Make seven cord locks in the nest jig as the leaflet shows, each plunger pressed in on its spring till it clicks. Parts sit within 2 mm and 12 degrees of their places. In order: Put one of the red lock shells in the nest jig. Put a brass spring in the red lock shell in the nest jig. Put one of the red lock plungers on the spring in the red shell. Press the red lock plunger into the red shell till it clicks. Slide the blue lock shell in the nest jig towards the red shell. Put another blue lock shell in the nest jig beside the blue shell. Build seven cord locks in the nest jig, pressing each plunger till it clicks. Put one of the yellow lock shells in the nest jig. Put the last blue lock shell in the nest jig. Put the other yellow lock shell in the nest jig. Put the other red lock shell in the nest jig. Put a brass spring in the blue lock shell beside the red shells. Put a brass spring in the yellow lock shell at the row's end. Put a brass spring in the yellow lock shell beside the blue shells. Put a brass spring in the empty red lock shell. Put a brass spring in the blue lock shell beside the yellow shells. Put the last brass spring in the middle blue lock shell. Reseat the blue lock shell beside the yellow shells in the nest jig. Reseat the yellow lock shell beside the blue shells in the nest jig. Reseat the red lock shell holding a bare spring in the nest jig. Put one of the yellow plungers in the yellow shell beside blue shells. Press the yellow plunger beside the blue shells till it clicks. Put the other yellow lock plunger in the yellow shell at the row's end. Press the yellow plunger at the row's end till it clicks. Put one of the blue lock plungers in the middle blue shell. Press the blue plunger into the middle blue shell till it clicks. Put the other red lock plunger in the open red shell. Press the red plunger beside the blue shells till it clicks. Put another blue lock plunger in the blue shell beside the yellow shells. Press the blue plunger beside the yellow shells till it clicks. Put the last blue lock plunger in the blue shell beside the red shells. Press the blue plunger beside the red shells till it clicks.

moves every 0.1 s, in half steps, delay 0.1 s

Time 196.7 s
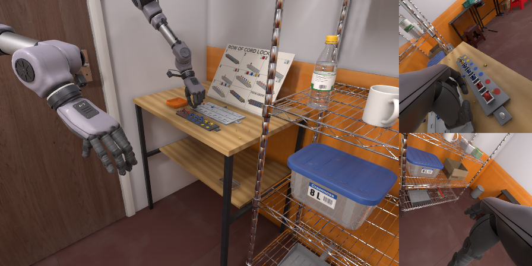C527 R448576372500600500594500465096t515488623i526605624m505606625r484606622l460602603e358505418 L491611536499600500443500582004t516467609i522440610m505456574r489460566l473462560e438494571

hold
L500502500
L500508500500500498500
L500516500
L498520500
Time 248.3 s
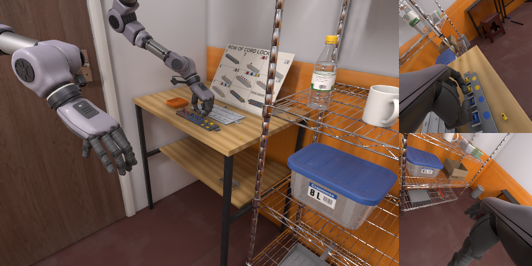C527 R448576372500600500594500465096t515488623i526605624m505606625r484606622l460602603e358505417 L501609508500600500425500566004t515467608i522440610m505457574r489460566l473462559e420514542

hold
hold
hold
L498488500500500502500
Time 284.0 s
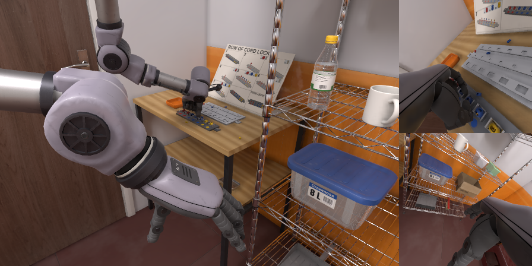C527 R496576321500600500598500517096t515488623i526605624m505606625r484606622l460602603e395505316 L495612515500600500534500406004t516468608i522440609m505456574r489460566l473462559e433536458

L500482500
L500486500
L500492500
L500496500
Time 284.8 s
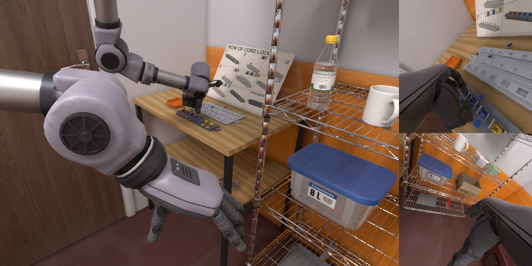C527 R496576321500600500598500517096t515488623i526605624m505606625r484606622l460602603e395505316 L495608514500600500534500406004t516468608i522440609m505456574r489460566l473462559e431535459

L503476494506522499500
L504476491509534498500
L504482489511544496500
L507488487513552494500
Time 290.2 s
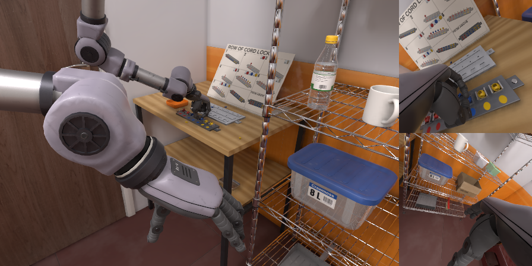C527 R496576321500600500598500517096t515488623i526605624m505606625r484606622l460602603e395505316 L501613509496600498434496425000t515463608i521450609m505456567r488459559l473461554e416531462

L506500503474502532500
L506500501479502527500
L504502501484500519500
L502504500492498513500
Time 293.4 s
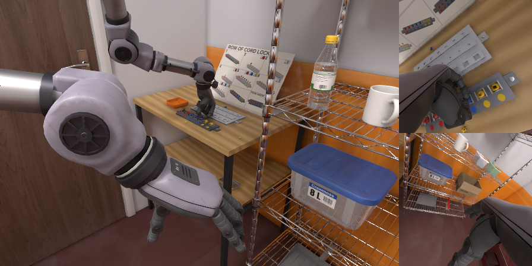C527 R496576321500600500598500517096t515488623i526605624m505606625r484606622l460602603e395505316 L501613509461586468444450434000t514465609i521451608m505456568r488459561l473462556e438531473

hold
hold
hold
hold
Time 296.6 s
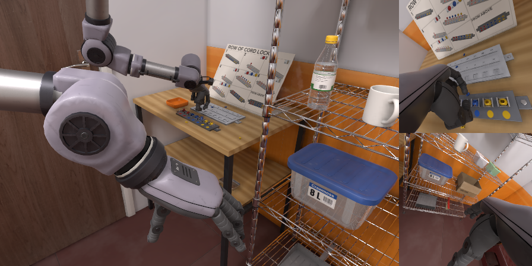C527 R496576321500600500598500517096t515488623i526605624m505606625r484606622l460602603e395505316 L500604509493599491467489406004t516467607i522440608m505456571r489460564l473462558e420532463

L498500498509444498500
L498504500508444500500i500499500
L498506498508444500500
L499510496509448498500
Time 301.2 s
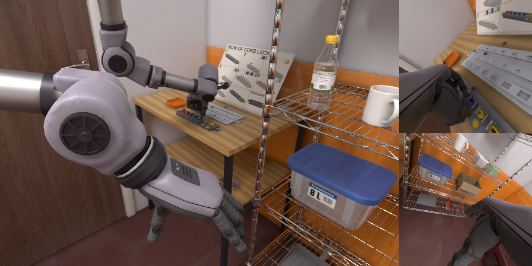C527 R496576321500600500598500517096t515488623i526605624m505606625r484606622l460602603e395505316 L500609508500600500540500408000t516460608i521449610m505456574r489460566l473462559e438537453

L500480500502506500500i500503498m500500497r500500497
L500478500504518499500t500499499i500501499r500500498
L500482498507532497500t500505500i500494500m500501500r500500501l500500501
L496488497511548496500t500510501i501488501m500500503r500500502
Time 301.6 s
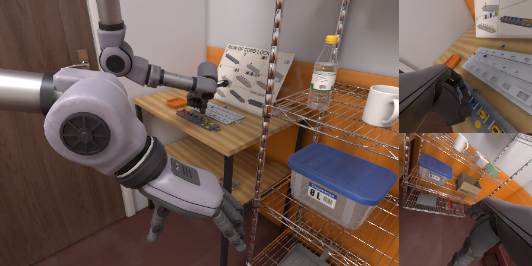C527 R497576321500600500598500517096t515488623i526605624m505606625r484606622l460602603e395505316 L500606508500600501535501406000t515460608i521449609m505456571r489460564l473462558e435537453

L496492499513556496500t500511501i501488501m500500503r500500502l500500502
L496496499513562496500t500507500i501492500
L498500500513564494500
L498504500513564494500
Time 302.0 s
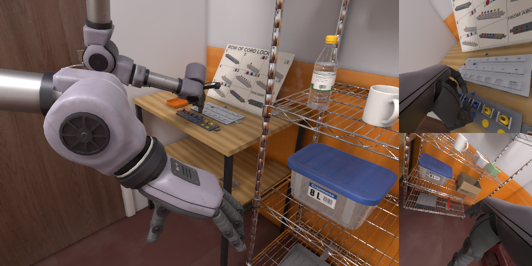C527 R496576321500600500598500517096t515488623i526605624m505606625r484606622l460602603e395505316 L500604508504600509498509400008t515470609i522437610m505456574r489460566l473462559e423535452

L496506499513562494500
L498510500513558494500
L496514499511556494500
L496518499509546496500
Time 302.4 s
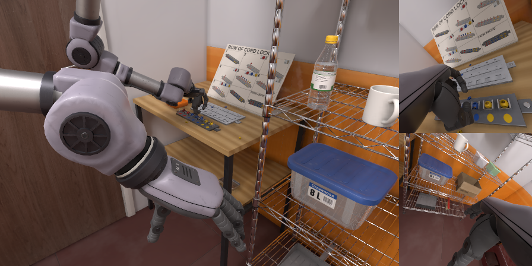C527 R496576321500600500598500517096t515488623i526605624m505606625r484606622l460602603e395505316 L500605508512598515456519412009t515471608i522436609m505456574r489460566l473462560e412531456

L498520502505532497500
L500518500502518498500
L500510500500508498500
L500506500
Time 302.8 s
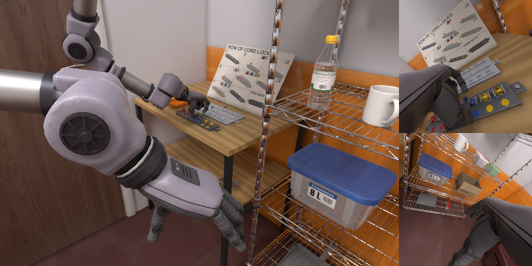C527 R496576321500600500598500517096t515488623i526605624m505606625r484606622l460602603e395505316 L500609508518597516437524426009t515471608i522436609m505456574r489460566l473462560e409528461

L500502500
hold
hold
L500508502
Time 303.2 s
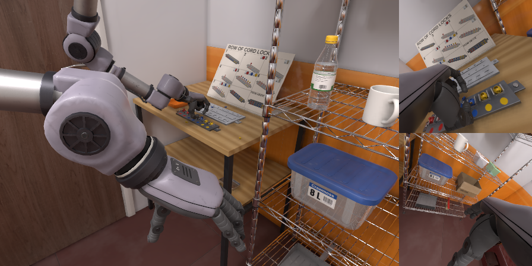C527 R496576321500600500598500517096t515488623i526605624m505606625r484606622l460602603e395505316 L500610508519597515436524427009t515471608i522436609m505456574r489460566l473462560e409528461

L502514502
L504516503
L504514501
L502512500
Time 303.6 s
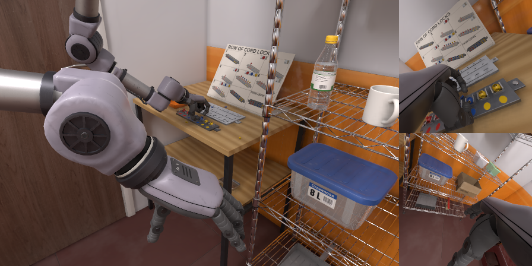C527 R496576321500600500598500517096t515488623i526605624m505606625r484606622l460602603e395505316 L500612509519597515436524427009t515471608i522436609m505456574r489460566l473462560e410529461

L502510500
L502506502
L502504502
hold
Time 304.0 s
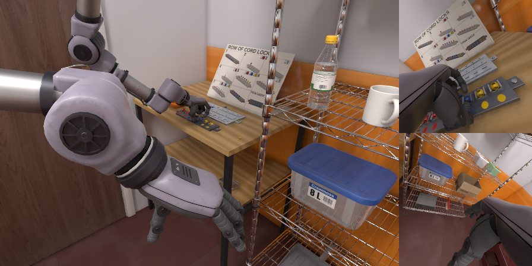C527 R496576321500600500599500517096t515488623i526605624m505606625r484606622l460602603e395505316 L500614509519597515436524427009t515471608i522436609m505456574r489460566l473462560e412529461

hold
Lt500496500i500502500
Lt500493500i499505500
hold
Lt500497500i499505500
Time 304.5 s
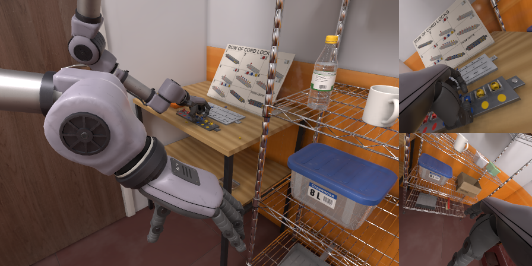C527 R496576321500600500598500517096t515488623i526605624m505606625r484606622l460602603e395505316 L500614509519597515436524427006t515468609i522438610m505456574r489460566l473462560e412529461

Lt500503500i499505500
Li500501500
Lt501500499i500501499m500500499r500500499l500500499
Lt501495498i500503498m500500497r500500497l500500497
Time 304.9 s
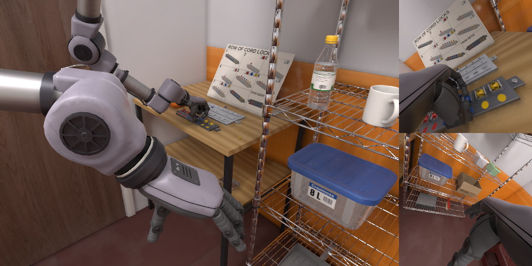C527 R496576321500600500598500517096t515488623i526605624m505606625r484606622l460602603e395505316 L500614509519597515436524427003t515468609i522444610m505456574r489460566l473462560e412529461

Lt500498500i500501500m500501500r500500501l500501500
Lt500496501i500504501m500500501r500500501l500500501
Lt500498500i500501500
Lt501496498i500502499m500500498r500500497l500499498
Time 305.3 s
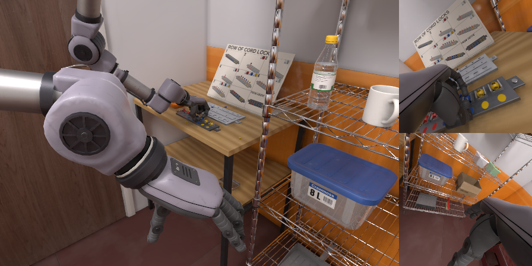C527 R496576321500600500598500517096t515488623i526605624m505606625r484606622l460602603e395505316 L500614509519597515436524427000t515466609i522445609m505457574r489460566l473463559e412529461

Li500501498m500500497
L500502500t501495498i500503499m500500497
Lm500500497r500500497l500500498
hold
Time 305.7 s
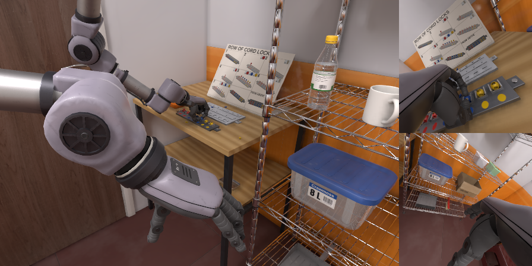C527 R496576321500600500598500517096t515488623i526605624m505606625r484606622l460602603e395505316 L500614509519597515436524427000t516466608i522445609m505457571r489460563l473462557e412529461

Lm500500497r500499497l500500498
hold
L502500502497500506500
L502498502492500509500m500499498r500499499l500499498
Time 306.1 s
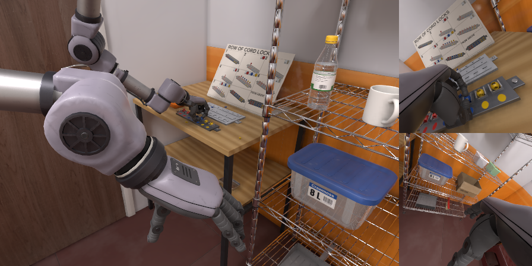C527 R496576321500600500598500517096t515488623i526605624m505606625r484606622l460602603e395505316 L500614509519597515436524427000t515466609i522445609m505457568r488459560l473462555e412529461

L503498505487500516500
L503498505484500519500
L506498503483500523500
L504498503484500521500
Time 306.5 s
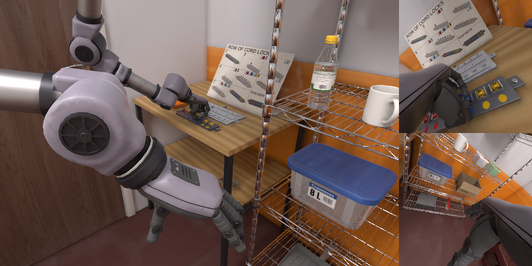C527 R496575321500600500599500517096t515488623i526605624m505606625r484606622l460602603e395505316 L500614509509599507434511425000t516466609i522446609m505456566r488458559l473461553e414530461

L504500501489500514500
L502500500495500507500
hold
hold
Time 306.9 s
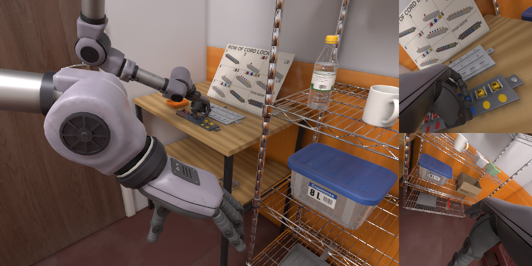C527 R496576321500600500598500517096t515488623i526605624m505606625r484606622l460602603e395505316 L500614509499600499434498425000t516464608i521447608m505456566r488458559l473461553e416531463

Lt500497499i500502500
hold
L500498500
L500498500
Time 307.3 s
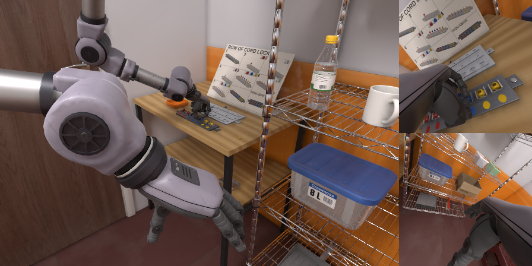C527 R496576321500600500598500517096t515488623i526605624m505606625r484606622l460602603e395505316 L500613509499600499434498425000t516463608i521448609m505456566r488458559l473461553e416531462

L500496502497500504500t501497499i500502499
L502494502492500509500
L503494505486500518500i500503498
L505496505481500525500t500497499
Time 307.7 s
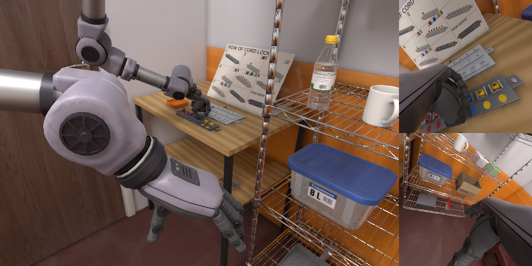C527 R496576321500600500598500517096t515488623i526605624m505606625r484606622l460602603e395505316 L500613509496600496434494425000t516462608i521448609m505456566r488458559l473461553e417530464

L506498503476500528500
L506500503476500528500
L503502505476500530500
L504502503474500532500
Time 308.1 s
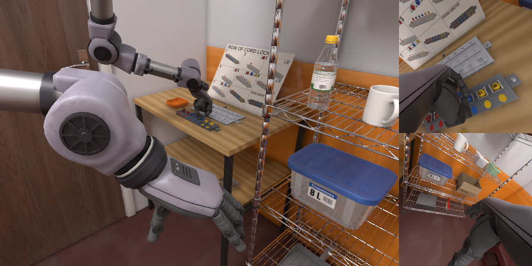C527 R496576321500600500598500517096t515488623i526605624m505606625r484606622l460602603e395505316 L500612509478596482437472428000t515462608i521448609m505456566r488458559l473461553e425531469

L506500503476500530500
L505500505479500527500
L504502503484500519500
L500502500487500514500
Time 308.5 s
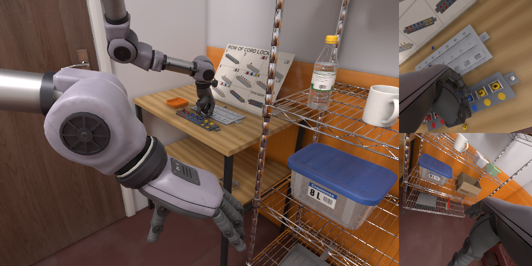C527 R497575321500600500598500517096t515488623i526605624m505606625r484606622l460602603e395505316 L501612509459585466446448434000t515462608i521448609m505456566r488458559l473461553e438531474

hold
hold
L500500500
hold
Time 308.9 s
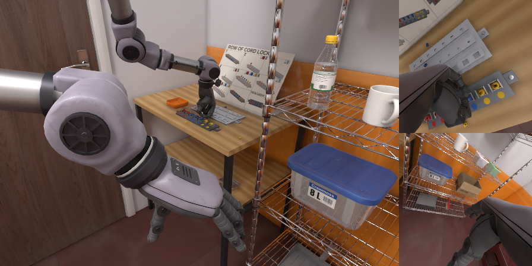C527 R496576321500600500598500517096t515488623i526605624m505606625r484606622l460602603e395505316 L500612509454580461449441438000t515462608i521448609m505456566r488458559l473461553e443531474

L502500500500500502500
L500502500
L500504498497500504500
L498504498497500506500
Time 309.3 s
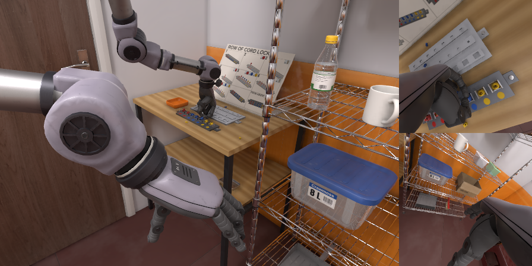C527 R496575321500600500598500517096t515488623i526605624m505606625r484606622l460602603e395505316 L500613509453579461450440438000t515462608i521448609m505456566r488458559l473461553e444531474

L500502500497500504500
L500502500498500502500
L500502500t501498500
Lt500499500i500501500
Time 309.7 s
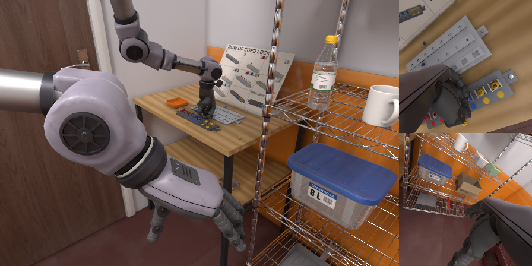C527 R496576321500600500598500517096t515488623i526605624m505606625r484606622l460602603e395505316 L500613509451577460451438439000t515462608i521448609m505456566r488458559l473461553e446531474

Lt500501500i500499500
hold
Lt500501500i500498500
Lt500502500i500497501
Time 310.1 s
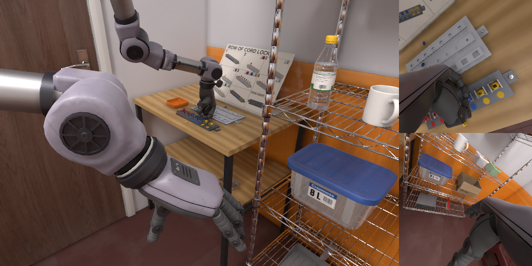C527 R496576321500600500598500517096t515488623i526605624m505606625r484606622l460602603e395505316 L500613509451577460451438439000t515463608i521448608m505456566r488458559l473461553e446531474

Lt500504500i500495501
Lt500505500i501491501m500501502r500501502l500501502
Li501490501m500501505r500501504l500501504
Lt501502500i501491501m500500506r500501505l500501505
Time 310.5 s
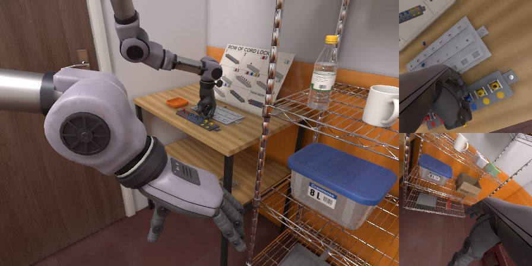C527 R496576321500600500598500517096t515488623i526605624m505606625r484606622l460602603e395505316 L500613509452578460451438439003t515467608i522442609m505456567r488459560l473462554e446531474

Lm500500505r500501505
Lm500500503l500500502
Lm500500502l500500501
L498500500i500499502r500500501l500500501
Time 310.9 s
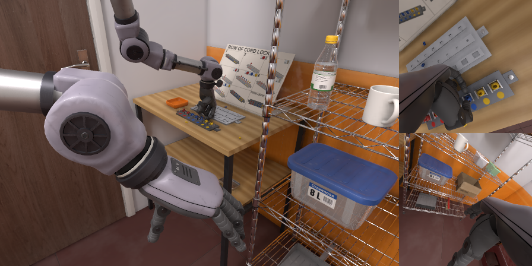C527 R496576321500600500598500517096t515488623i526605624m505606625r484606622l460602603e395505316 L501613509452578460451438439006t516468608i522437609m505456573r489460565l473462558e446531474

L498496500
L498492500503500496500i500500502
L500488500508500491500t500503500i500498500
L500486500515500483500i500500499
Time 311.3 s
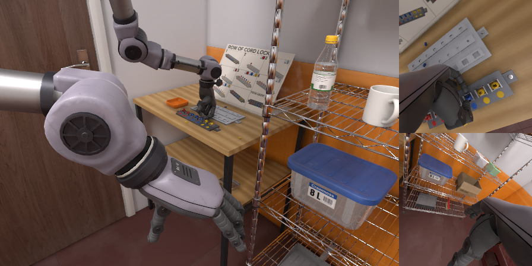C527 R496576321500600500598500517096t515488623i526605624m505606625r484606622l460602603e395505316 L500611509454580462449441438007t516468608i522436611m505456574r489460566l473462559e443531475

L498488498521500477500
L497490495524500472500t500501500
L497492495524500470500
L496492497524500468500
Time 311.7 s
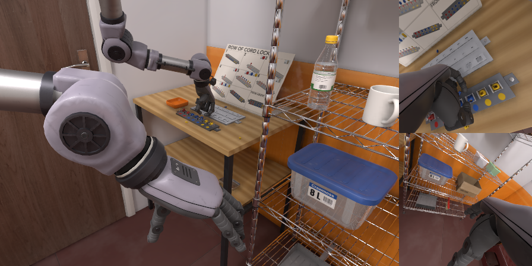C527 R496576321500600500598500517096t515488623i526605624m505606625r484606622l460602603e395505316 L501610509467591474441459431010t516471608i522436610m505456574r489460566l473462559e433531473

L494494497526500470500
L495496495526500470500
L497498495524500472500
L496500497516500479500
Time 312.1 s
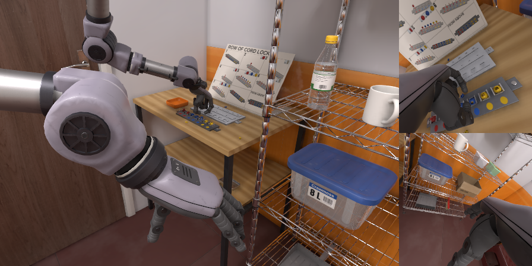C527 R496575321500600500598500517096t515488623i526605624m505606625r484606622l460602603e395505316 L501609509488599491435485426010t515471608i522436610m505456574r489460566l473462559e420530468

L498500500511500486500
L500500500506500491500
hold
hold
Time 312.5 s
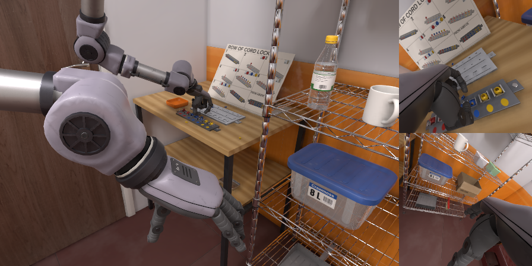C527 R496576321500600500598500517096t515488623i526605624m505606625r484606622l460602603e395505316 L501608509497600498434496425010t515471608i522436610m505456574r489460566l473462559e415529465

hold
L498496498505500497500
L496490497510500490500
L493490497513500484500
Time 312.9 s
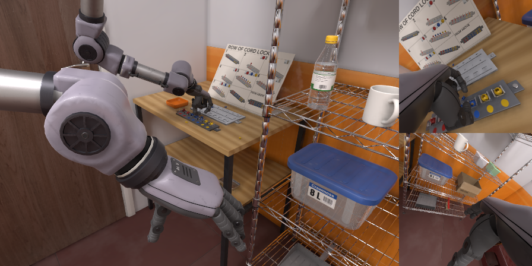C527 R497575321500600500598500517096t515488623i526605624m505606625r484606622l460602603e395505316 L501608509500600501434501425010t515471608i522436610m505456574r489460566l473462559e413529463

L493492497516500479500
L493496495519500477500
L493500493518500479500
L495504493514500482500
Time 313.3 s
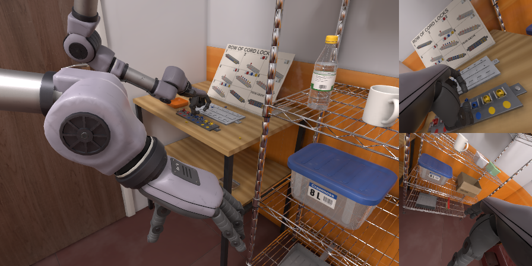C527 R496576321500600500598500517096t515488623i526605624m505606625r484606622l460602603e395505316 L500606508513598512435518426010t515471608i522436610m505456574r489460566l473462559e409528461

L497504495514502482500
L494504497513502484500
L494504497511500484500
L496504497511500484500
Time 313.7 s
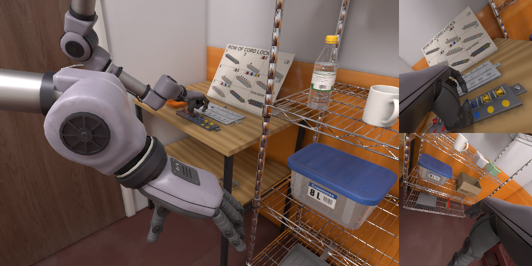C527 R496576321500600500598500517096t515488623i526605624m505606625r484606622l460602603e395505316 L499607508525594523438534429010t515471608i522436610m505456574r489460566l473462559e407526462

L497506495511500484500
L496508497508500487500
L498510498506502491500
L500508500
